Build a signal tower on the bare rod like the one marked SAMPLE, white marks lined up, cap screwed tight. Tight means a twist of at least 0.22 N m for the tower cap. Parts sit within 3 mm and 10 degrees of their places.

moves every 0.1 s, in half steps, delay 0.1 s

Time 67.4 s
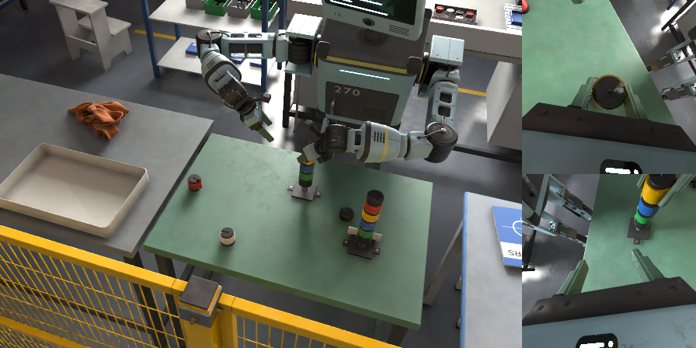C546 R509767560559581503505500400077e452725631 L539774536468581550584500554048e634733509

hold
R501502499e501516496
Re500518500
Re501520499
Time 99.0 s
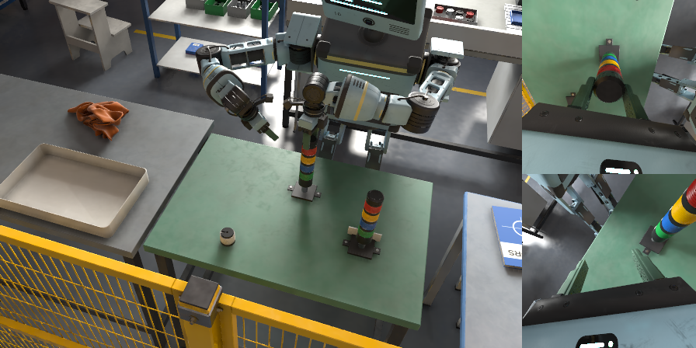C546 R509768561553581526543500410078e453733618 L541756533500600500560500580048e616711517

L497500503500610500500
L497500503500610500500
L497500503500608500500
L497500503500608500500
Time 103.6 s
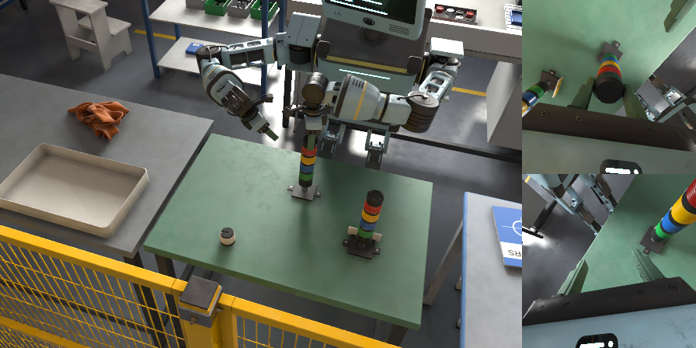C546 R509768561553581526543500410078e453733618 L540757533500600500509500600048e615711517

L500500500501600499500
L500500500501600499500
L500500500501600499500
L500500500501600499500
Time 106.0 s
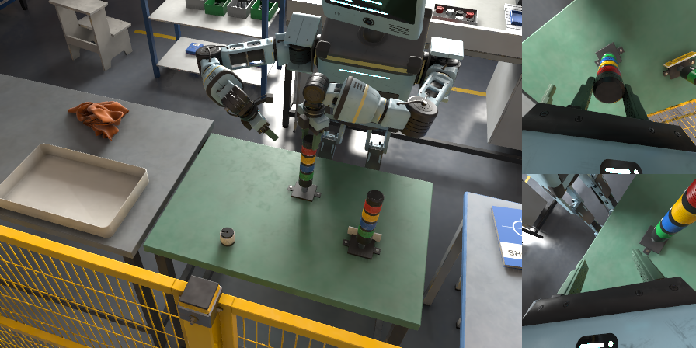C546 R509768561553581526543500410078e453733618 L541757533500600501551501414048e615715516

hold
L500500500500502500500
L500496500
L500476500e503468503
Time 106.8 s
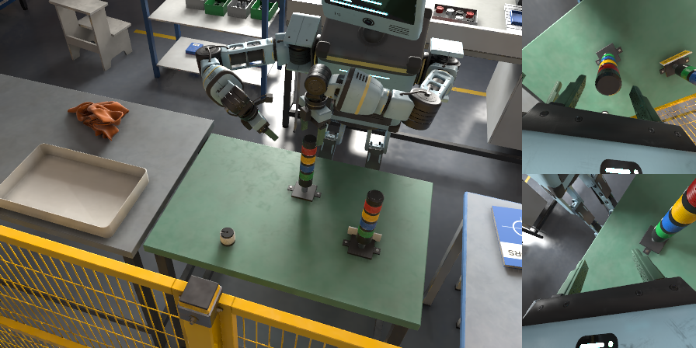C546 R509768561553581525543500410078e453733618 L543748535500600500549500413077e617707517

L586460545500500500500
L573476538
L552486525
L527492513
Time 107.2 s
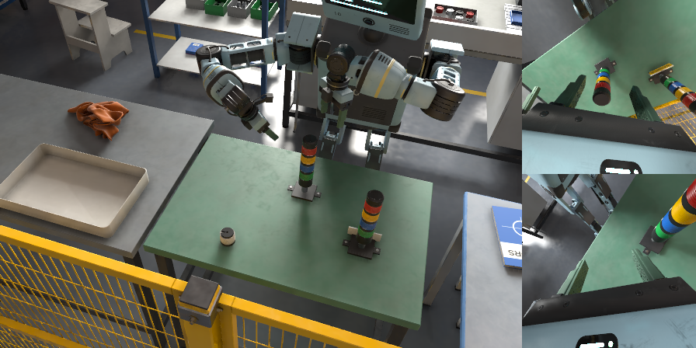C546 R509767561553581525543500410078e453733619 L559738543499600500549500413077e629698514

hold
hold
hold
hold
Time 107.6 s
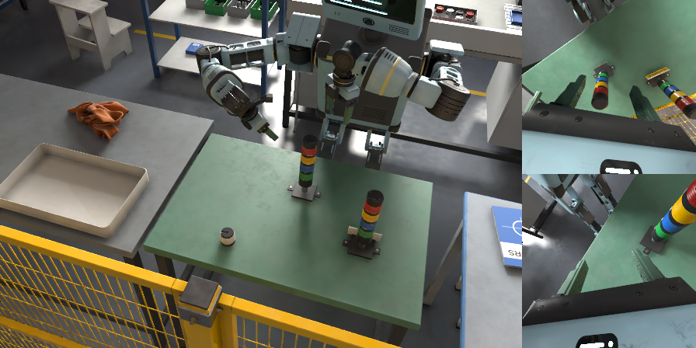C546 R509768561553581526543500410078e453733619 L562737545500600500549500413077e632697513

hold
hold
hold
hold
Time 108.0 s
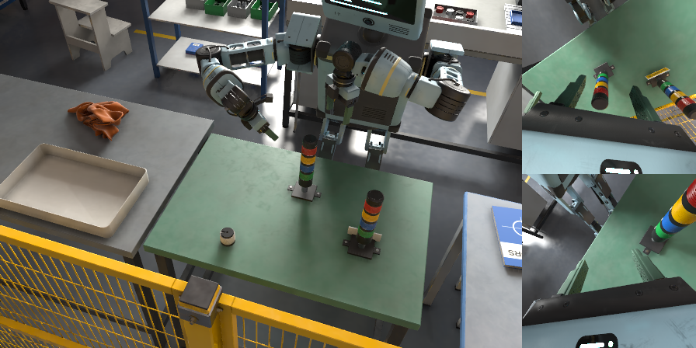C546 R509768561553581526543500410078e453733619 L562737545500600500549500413077e632697513

hold
hold
hold
hold
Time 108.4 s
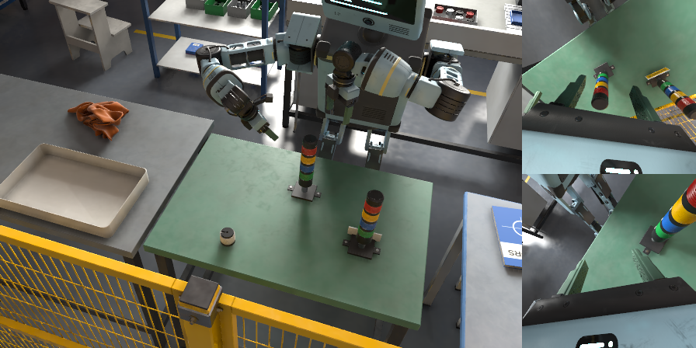C546 R509768561553581525543500410078e453733618 L562737545500600500549500413077e632697513

done
